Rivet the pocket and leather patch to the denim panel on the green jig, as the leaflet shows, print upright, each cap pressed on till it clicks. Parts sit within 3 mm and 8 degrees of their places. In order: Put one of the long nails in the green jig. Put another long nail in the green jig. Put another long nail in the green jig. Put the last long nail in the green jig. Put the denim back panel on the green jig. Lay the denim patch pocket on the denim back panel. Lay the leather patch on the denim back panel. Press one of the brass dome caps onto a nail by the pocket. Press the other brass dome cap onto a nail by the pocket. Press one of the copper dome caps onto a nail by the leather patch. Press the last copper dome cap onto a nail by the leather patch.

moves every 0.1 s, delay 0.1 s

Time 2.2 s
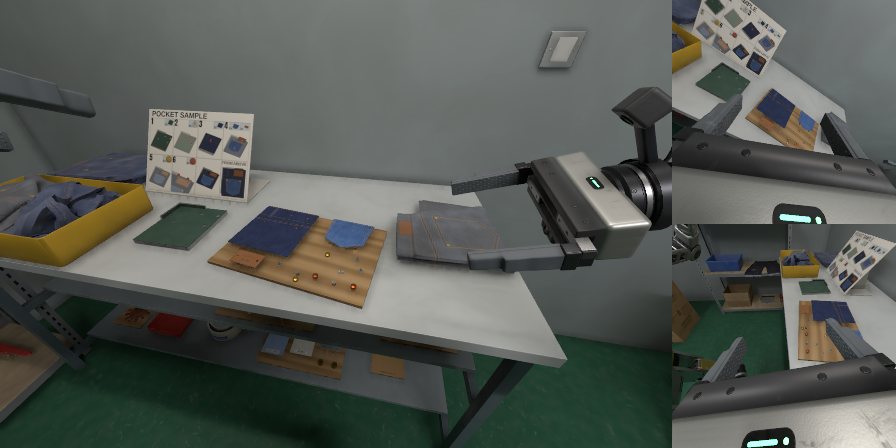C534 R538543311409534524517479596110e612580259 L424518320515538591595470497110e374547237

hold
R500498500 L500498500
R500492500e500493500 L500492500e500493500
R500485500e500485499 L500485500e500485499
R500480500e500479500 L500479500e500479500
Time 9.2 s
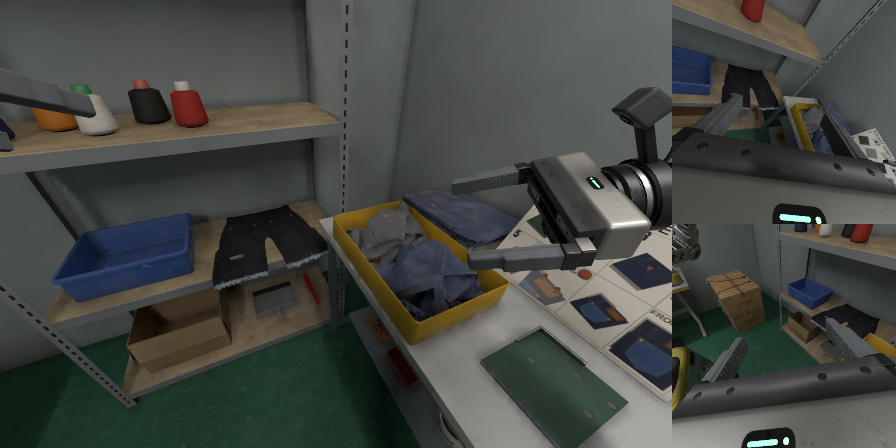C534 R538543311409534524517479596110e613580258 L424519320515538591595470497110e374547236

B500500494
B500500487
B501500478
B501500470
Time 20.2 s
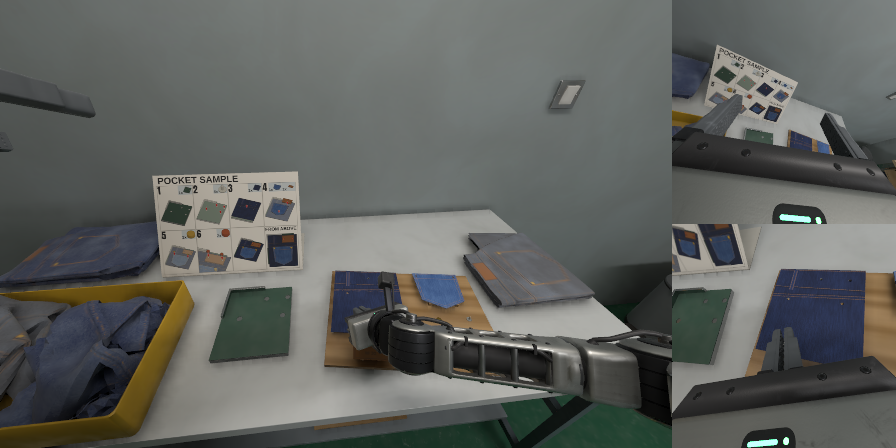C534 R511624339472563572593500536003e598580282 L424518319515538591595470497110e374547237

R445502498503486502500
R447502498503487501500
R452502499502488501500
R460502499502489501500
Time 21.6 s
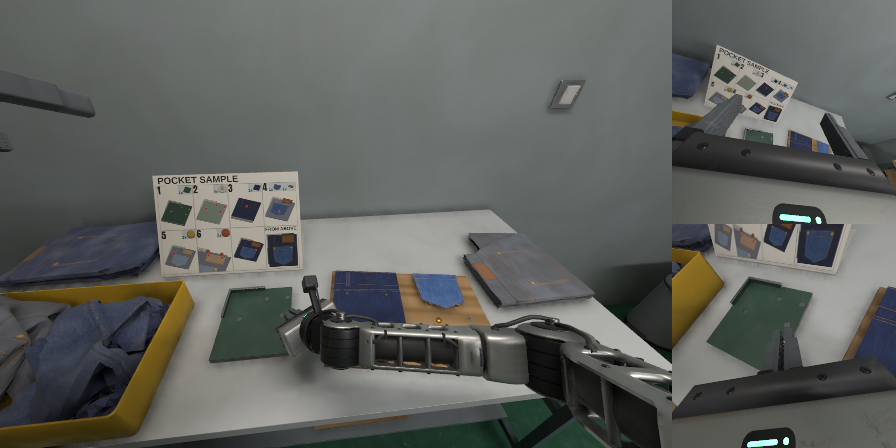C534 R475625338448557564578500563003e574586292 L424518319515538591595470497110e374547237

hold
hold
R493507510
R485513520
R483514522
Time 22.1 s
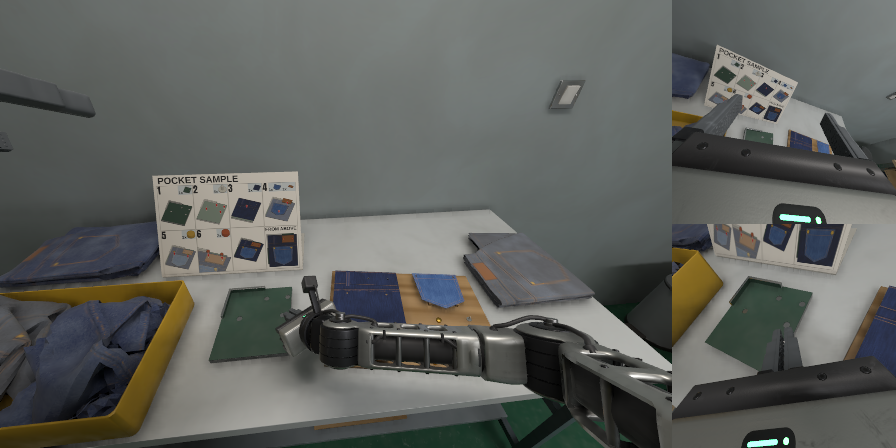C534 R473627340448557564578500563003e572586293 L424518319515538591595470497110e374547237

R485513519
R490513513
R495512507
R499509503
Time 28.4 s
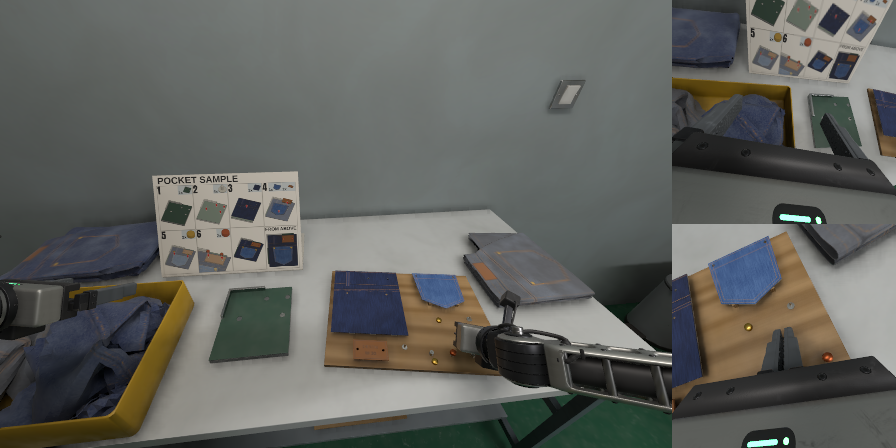C534 R577633334515573567597500478004e622559263 L397588326507561579600500492110e372545214

R463485507502491500500
R454491508503489500500
R450493509503488500500
R449495508503488500500
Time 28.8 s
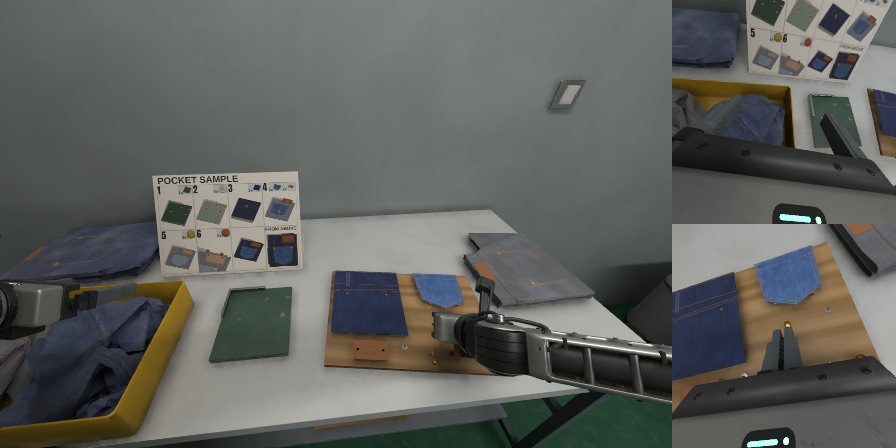C534 R560627337506571570600501491004e619563267 L397588326507561579600500492110e372545214

R449495509503488500500
R449495509503488500500
R449497508502489500500
R449498507502489500500
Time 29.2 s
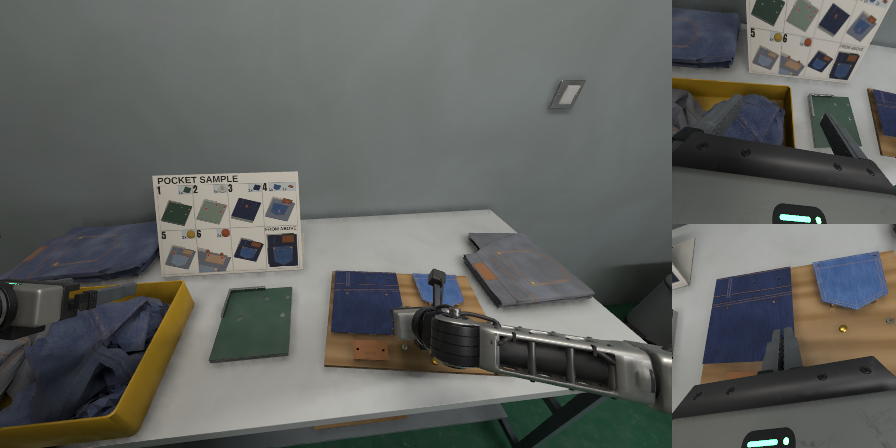C534 R538625341493568573600500509004e610573275 L397588326507561579600500492110e372545214

R448498507503488501500
R448499507503488501500
R449499508503488501500
R449500508503488501500
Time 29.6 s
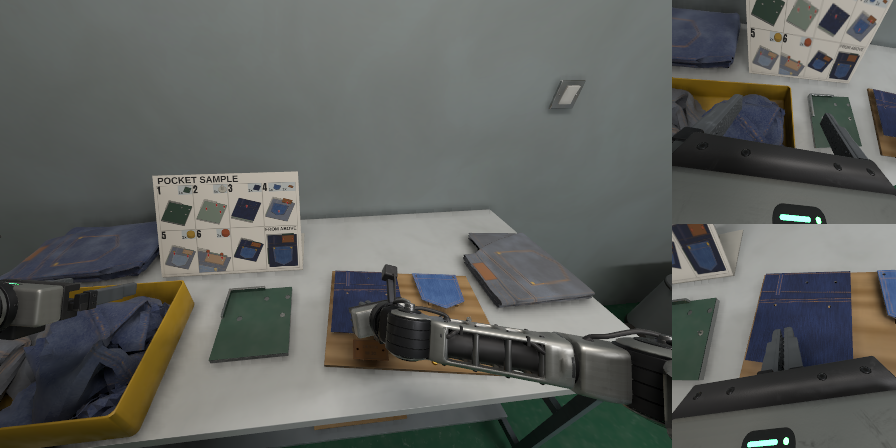C534 R515624344480565573596500527004e597581283 L397588326507561579600500492110e372545214

R449501506502488502500
R449500506502488502500
R449501507502488501500
R449502507502488501500
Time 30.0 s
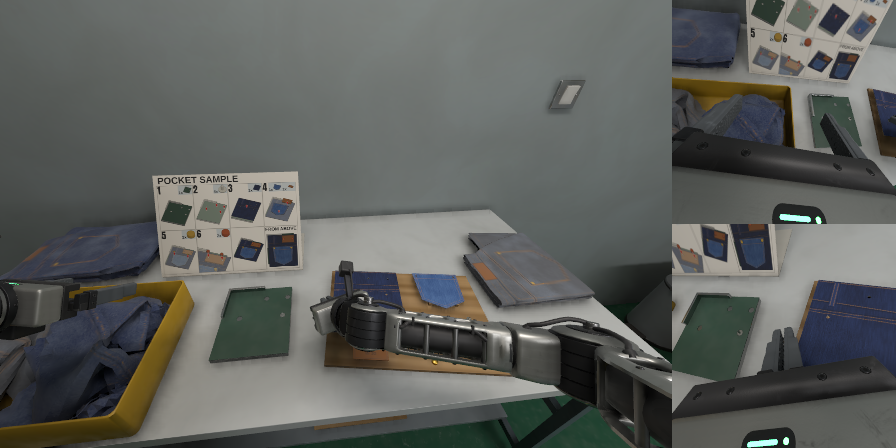C534 R492625347466562571590500544004e583585290 L397588326507561579600500492110e372545214

R450502506502488502500
R455502505502489502500
R461502505502491501500
R468501504502493501500
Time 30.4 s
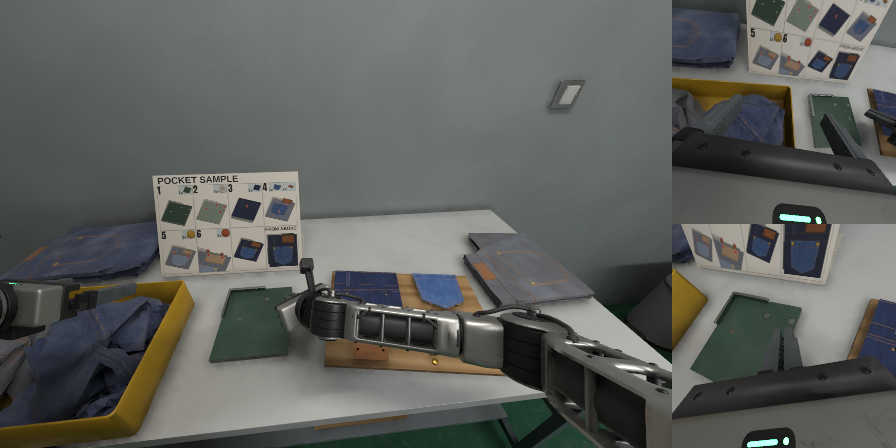C534 R471625350453559566581500558004e568585295 L397588326507561579600500492110e372545214

R475501503501494501500
R487501501
R496500500
L500500500
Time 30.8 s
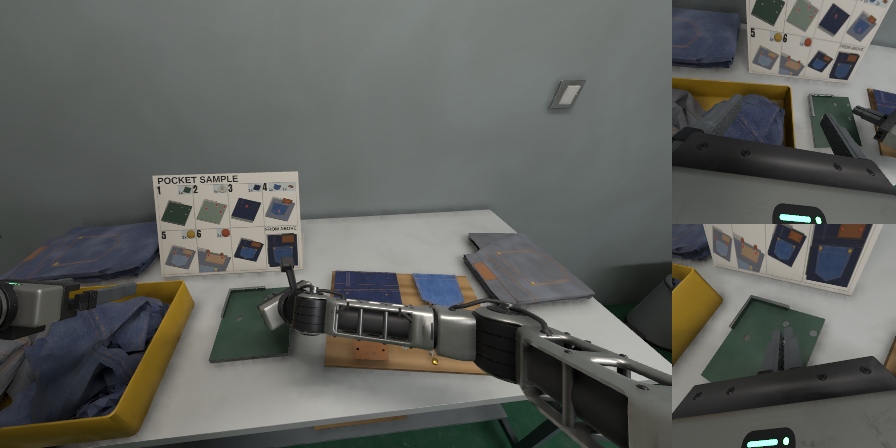C534 R462626351448558563577500564004e559584297 L397588326507561579600500492110e372545214

hold
R499501502
R493507510
R485512518
R482514521
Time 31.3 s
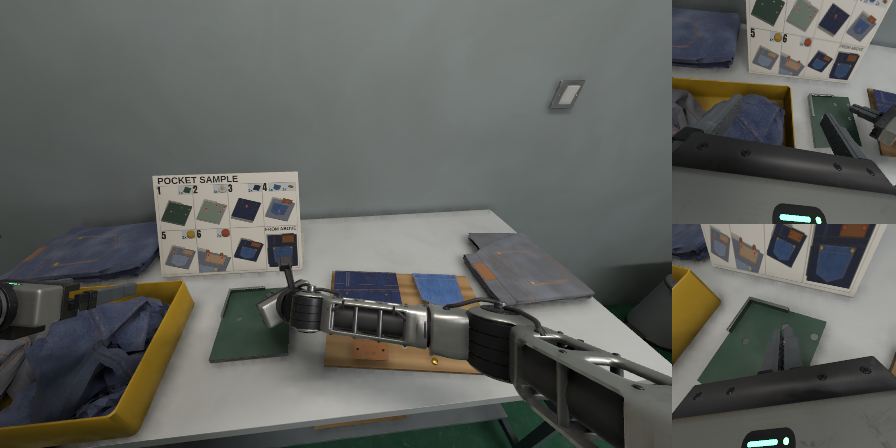C534 R460628354448558563577500564004e557584297 L397588326507561579600500492110e372545214

R484513520
R490513513
R495512507
R498509502
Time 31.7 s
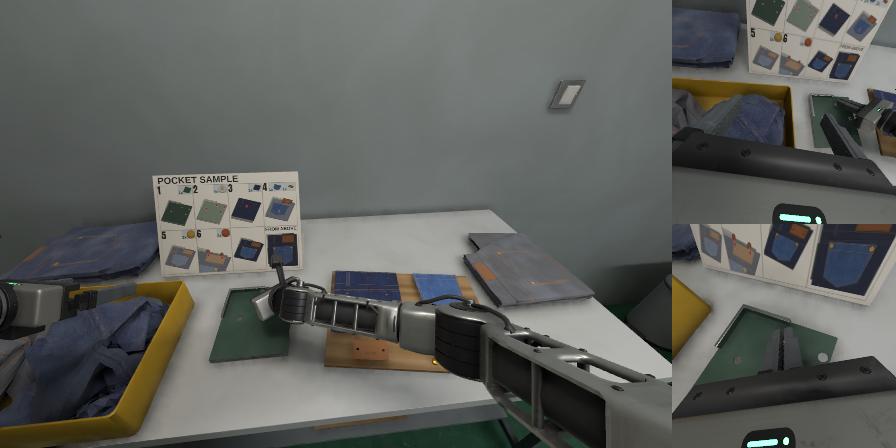C534 R454634361448558563577500564004e546583298 L397588326507561579600500492110e372545214

R499506501
R500503499
hold
R501501499
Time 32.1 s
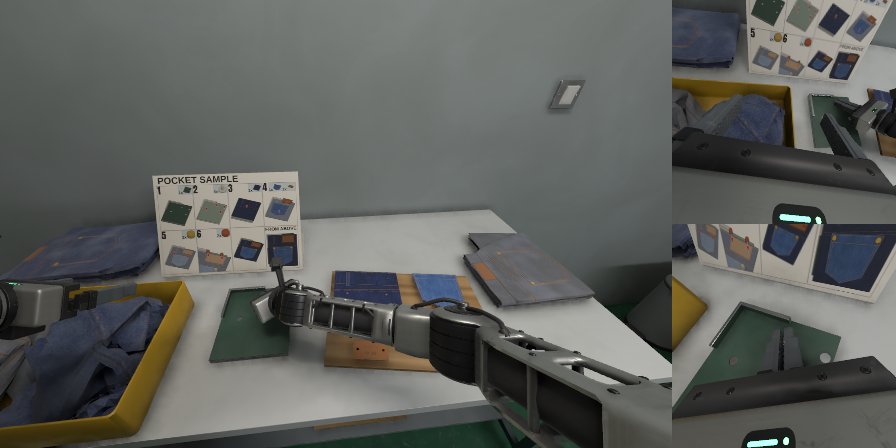C534 R454636362448558563577500564004e544583297 L397588326507561579600500492110e372545214

R501501499
hold
hold
R501501500500500500520
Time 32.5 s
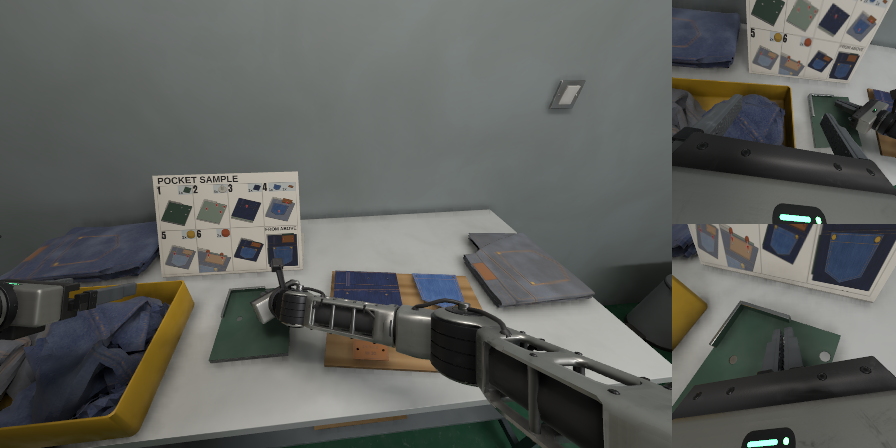C534 R454636362448557563577500564004e545584297 L397588326507561579600500492110e372545214

hold
hold
hold
R499499500
hold
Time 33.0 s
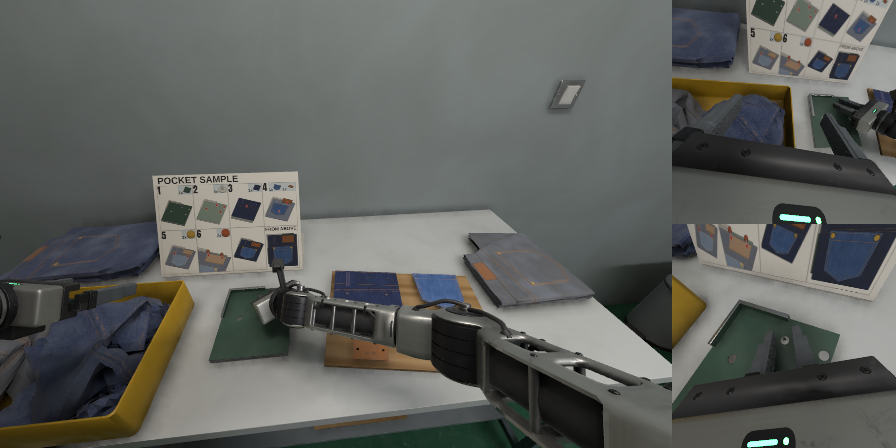C534 R454636362448557563577500564024e545584296 L397588326507561579600500492110e372545214

hold
hold
R507488496500500500490
R517477492500501500500
R534481492499506499500
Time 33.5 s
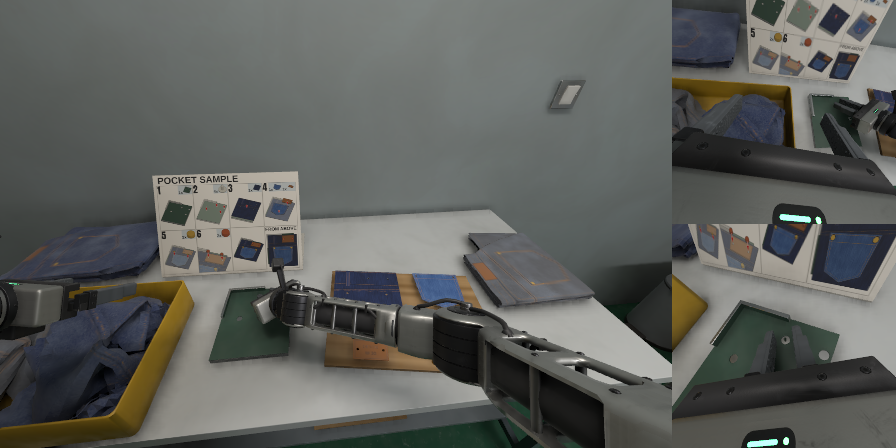C534 R455634361448557563577500564022e547583297 L397588326507561579600500492110e372545214

R547490492498510499500
R554494492497512499500
R555494491497512499500
R555494491498512499500
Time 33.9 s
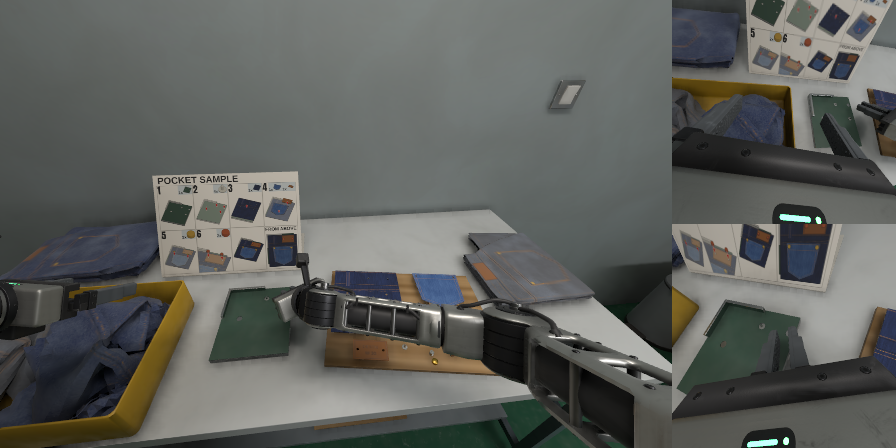C534 R473628357457560567584501554014e565584297 L397588326507561579600500492110e372545214

R556495491498512498500
R556496491498512498500
R556497491498512499500
R556498491497512499500
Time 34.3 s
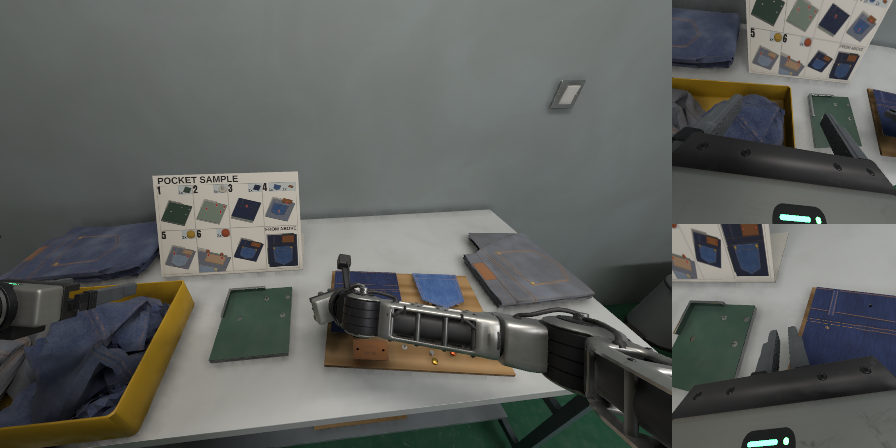C534 R497625352470563572593500538014e582583291 L397588326507561579600500492110e372545214

R556498491497512499500
R556499491497512499500
R556500490497512499500
R556500490498512499500
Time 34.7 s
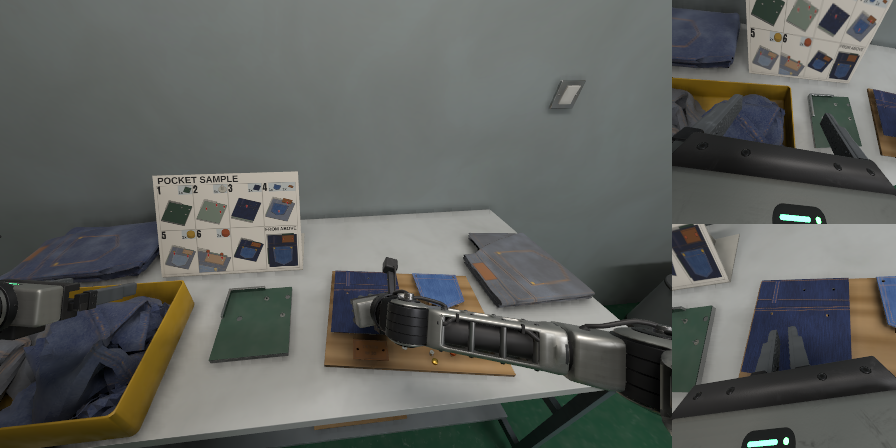C534 R522624348484566573598501521014e598578284 L397588326507561579600500492110e372545214

R556500490498512499500
R555501490497512500500
R554502489497512500500
R555501490497511500500
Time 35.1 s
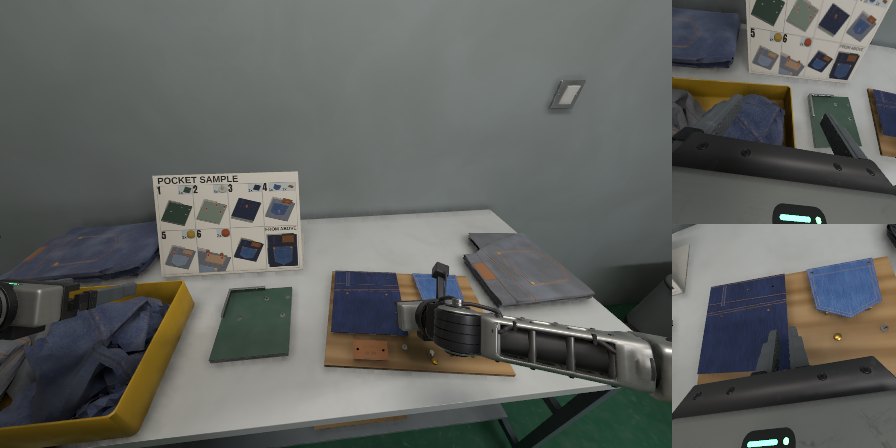C534 R546625343497569572600501503014e612570275 L397588326507561579600500492110e372545214

R554501490497511500500
R550502490498511500500
R544502491498510499500
R536501493498508499500
